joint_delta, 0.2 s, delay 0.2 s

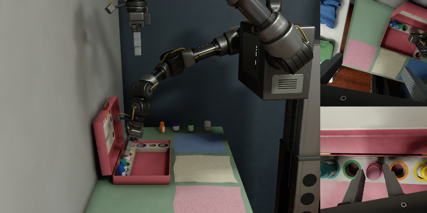R joints 75 0 -104 54 -55 -18 134, 659 -40 67, 34 5 -94, 14 -99 -1, 34. L joints 139 7 -142 64 -81 61 128, 587 237 557, 0 0 -100, 0 -100 0, 110. Torso joints 878. Camera 575 1427 723, -5 -95 -30, -100 6 -2

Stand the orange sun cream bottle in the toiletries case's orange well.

R509506509520486494511500
